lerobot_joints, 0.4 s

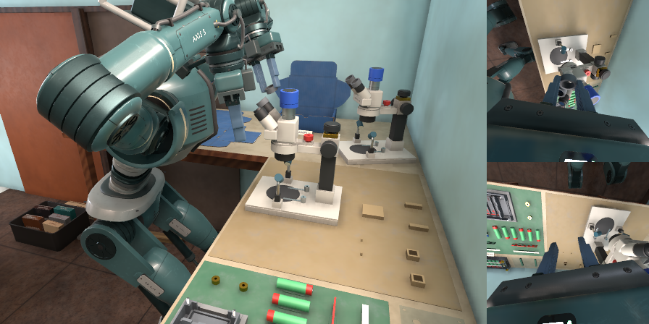R joints 151 67 -102 137 130 -99 64, 252 -228 254, 17 2 -99, -14 99 0, 39. L joints 130 36 -81 124 117 -80 -24, 304 33 291, 30 -31 -90, 82 -41 41, 29. Torso joints 263. Base. Camera 325 -852 472, -9 91 -41, 100 10 -1
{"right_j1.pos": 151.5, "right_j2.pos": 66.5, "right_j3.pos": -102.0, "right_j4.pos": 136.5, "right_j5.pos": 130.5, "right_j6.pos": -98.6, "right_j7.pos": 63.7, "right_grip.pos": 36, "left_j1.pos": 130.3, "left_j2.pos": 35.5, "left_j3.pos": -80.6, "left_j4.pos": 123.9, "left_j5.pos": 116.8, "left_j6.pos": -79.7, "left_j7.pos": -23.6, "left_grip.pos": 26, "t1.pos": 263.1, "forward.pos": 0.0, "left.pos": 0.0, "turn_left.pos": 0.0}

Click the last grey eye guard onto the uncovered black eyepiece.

{"right_j1.pos": 151.5, "right_j2.pos": 66.5, "right_j3.pos": -102.0, "right_j4.pos": 136.5, "right_j5.pos": 130.5, "right_j6.pos": -98.5, "right_j7.pos": 63.7, "right_grip.pos": 36, "left_j1.pos": 133.6, "left_j2.pos": 24.9, "left_j3.pos": -75.6, "left_j4.pos": 124.9, "left_j5.pos": 113.2, "left_j6.pos": -74.5, "left_j7.pos": -24.5, "left_grip.pos": 0, "t1.pos": 263.2, "forward.pos": -0.1, "left.pos": 0.0, "turn_left.pos": 0.0}
